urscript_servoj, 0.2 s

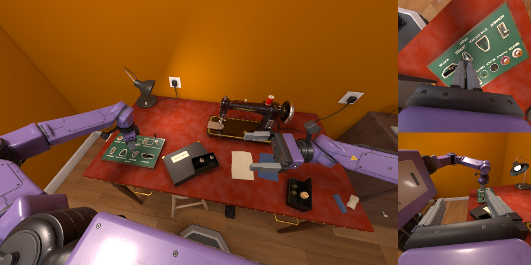R joints 137 54 26 121 49 -67 73, 382 -72 332, -21 97 -7, 98 22 1, 94. L joints 109 80 55 105 55 99 132, 420 445 100, -13 11 -98, 68 73 -1, 8. Torso joints 734. Base. Camera 124 20 694, 61 16 -78, 26 -97 0
servoj([2.3990, 0.9362, 0.4573, 2.1111, 0.8505, -1.1779, 1.2757]) # right
rq_move(0) # right
servoj([1.8941, 1.3969, 0.9517, 1.8406, 0.9666, 1.7255, 2.3041]) # left
rq_move(233) # left
set_torso([0.734])
set_base([0.000, 0.000, 0.0000])

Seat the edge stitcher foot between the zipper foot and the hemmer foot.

servoj([1.8848, 1.4030, 0.9584, 1.7213, 1.0199, 1.7725, 2.4848]) # left
rq_move(254) # left
set_base([0.000, 0.000, 0.0001])
